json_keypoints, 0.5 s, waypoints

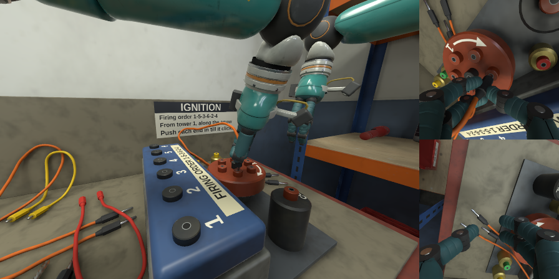R 534 -266 995, -4 12 -99, -64 76 12, 26, tips 0 -22 145, 12 21 147, -12 21 147. L 476 -88 967, 41 10 -91, -85 42 -33, 0, tips 0 4 141, 12 -17 145, -12 -8 144. Base. Head -4 13. Camera 199 -7 1073, 97 -7 -23, -7 -100 0
{"right": {"points": [538.8, -279.9, 1114.5, 548.4, -283.3, 992.7, 518.9, -248.4, 998.1], "thumb": [0.0, -22.2, 145.2], "index": [11.5, 21.0, 146.9], "middle": [-11.5, 20.7, 146.5]}, "left": {"points": [426.9, -100.3, 1076.5, 467.1, -83.9, 964.2, 484.0, -92.2, 970.8], "thumb": [0.0, 3.9, 140.6], "index": [11.5, -16.7, 145.2], "middle": [-11.5, -8.5, 144.0]}, "base": [0.0, 0.0, 0.000], "head": [-0.075, 0.234]}

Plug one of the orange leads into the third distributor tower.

{"right": {"points": [540.3, -280.2, 1114.4, 550.1, -283.9, 992.6, 520.1, -248.4, 998.1], "thumb": [0.0, -22.1, 145.2], "index": [11.5, 21.5, 147.0], "middle": [-11.5, 20.7, 146.0]}, "left": {"points": [428.3, -99.3, 1063.3, 467.1, -81.9, 950.6, 484.0, -90.3, 957.0], "thumb": [0.0, -10.4, 132.8], "index": [11.5, 0.7, 139.0], "middle": [-11.5, 4.4, 137.7]}, "base": [-0.2, -0.3, 0.000]}
